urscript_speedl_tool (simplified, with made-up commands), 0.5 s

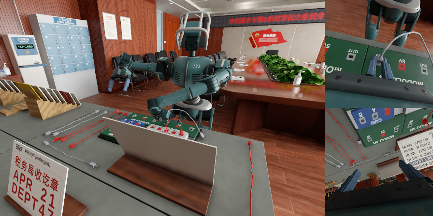R -266 245 881, -18 77 -61, 88 -14 -45, 110. L 16 445 884, 32 71 63, 89 1 -46, 15. Base. Camera 512, 0 38 92, 100 1 0

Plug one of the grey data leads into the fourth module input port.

right: speedl(in_tool([0.000, 0.000, 0.000, 0.00, 0.00, 0.00]), a=5)
right: rq_move(0)
left: speedl(in_tool([-0.013, -0.001, 0.013, -0.01, 0.04, -0.01]), a=5)
left: rq_move(255)
set_base([0.000, 0.000, 0.000])
